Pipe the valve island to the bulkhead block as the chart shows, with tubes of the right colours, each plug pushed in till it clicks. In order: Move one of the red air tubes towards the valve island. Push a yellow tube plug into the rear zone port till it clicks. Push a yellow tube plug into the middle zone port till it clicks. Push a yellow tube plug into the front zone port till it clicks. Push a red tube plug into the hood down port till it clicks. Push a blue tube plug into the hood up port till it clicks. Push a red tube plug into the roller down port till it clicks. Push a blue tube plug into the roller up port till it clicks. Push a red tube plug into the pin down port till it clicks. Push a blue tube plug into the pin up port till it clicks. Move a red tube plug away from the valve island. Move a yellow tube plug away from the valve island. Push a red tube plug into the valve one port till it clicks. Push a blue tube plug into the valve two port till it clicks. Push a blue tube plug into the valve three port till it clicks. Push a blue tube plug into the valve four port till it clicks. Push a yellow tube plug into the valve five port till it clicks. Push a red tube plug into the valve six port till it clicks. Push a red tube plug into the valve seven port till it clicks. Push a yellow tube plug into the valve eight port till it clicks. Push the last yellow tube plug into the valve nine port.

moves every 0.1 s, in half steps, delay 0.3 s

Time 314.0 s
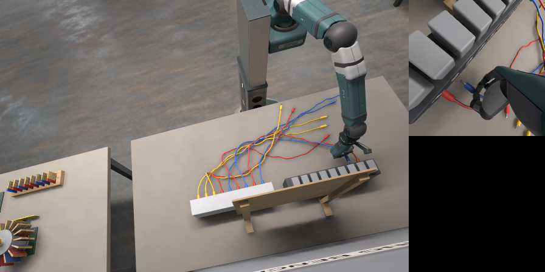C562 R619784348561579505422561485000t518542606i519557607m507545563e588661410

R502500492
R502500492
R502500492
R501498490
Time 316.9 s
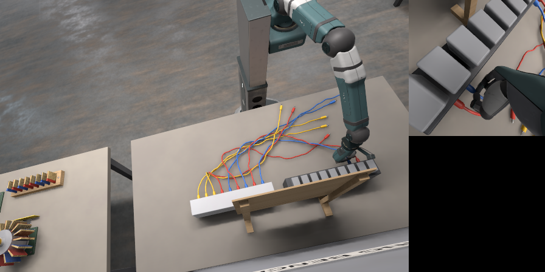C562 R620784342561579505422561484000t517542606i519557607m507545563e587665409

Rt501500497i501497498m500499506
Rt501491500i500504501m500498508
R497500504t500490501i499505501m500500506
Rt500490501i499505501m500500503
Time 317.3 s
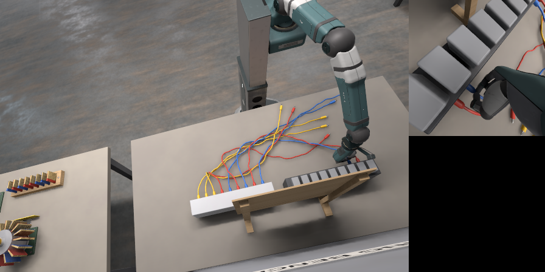C562 R620784342561579505422561484000t517542606i518557607m507544564e587665409

Rt500496501i499503501m500500504
Rt500499500i500501500m500500502
R500498500t500501500i500499500m500500502
R494488501
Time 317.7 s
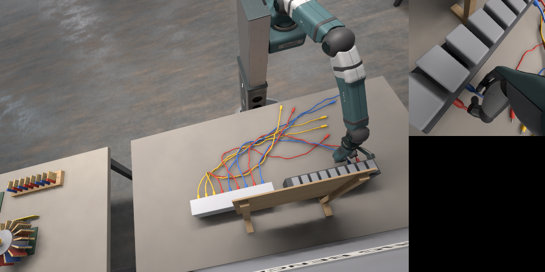C562 R620784343561579505422561484006t517531607i518562608m507544571e587665409

R485476506
R479464516496494500500
R478456530492486498500
R485460547487478498500
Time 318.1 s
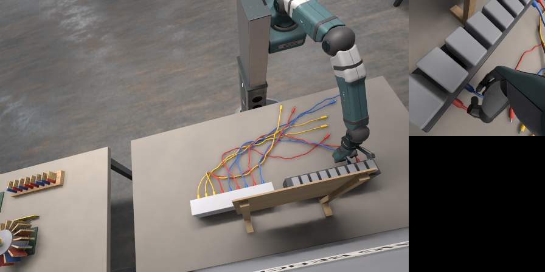C562 R619783343561579505422561484006t517532607i518562608m507543574e587664409

R493470558486470499500
R499482564486466499500
R503490567485466501500
R505498568485466501500
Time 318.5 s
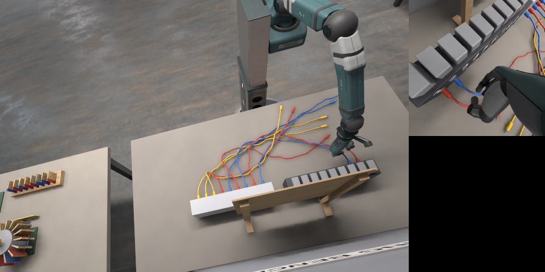C562 R615775351561579506426560470006t517532607i518562608m507543574e585650412

R506502570485466501500
R504504571485466501500
R504504571483468502500
R507506571483468502500
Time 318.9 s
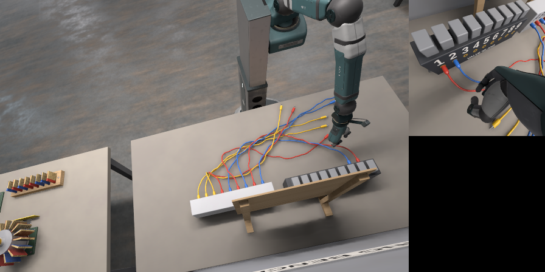C562 R615773365559580513437555446006t517532607i518562608m507543574e586639417

R507506571483466502500
R506508570484466504500
R506508570484468504500
R508508569484468504500
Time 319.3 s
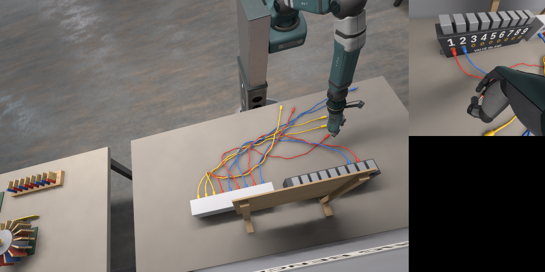C562 R616774380554583516452546425006t517532607i518562608m507543574e588635420

R509508570484468504500
R508508569484468504500
R508508569481468503500
R507510567481468503500
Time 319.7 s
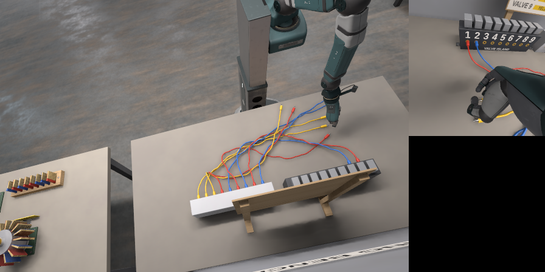C562 R616776395547587518471534411006t517532607i518562608m507543574e592634422

R507510567482468505500
R507510567484468504500
R508510564484468504500
R508510564481468503500
